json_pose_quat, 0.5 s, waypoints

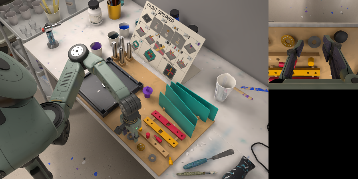R 511 -142 44, 0 0 -100, -8 100 0, 50. Camera 146 -634 1195, 37 48 -80, 78 -62 -1
{"arm": {"position": [0.511, -0.142, 0.044], "rotation": [0.001, 0.040, -0.999, 0.002], "gripper": 0.050}}

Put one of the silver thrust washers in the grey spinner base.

{"arm": {"position": [0.511, -0.142, 0.036], "rotation": [0.001, 0.037, -0.999, 0.001]}}
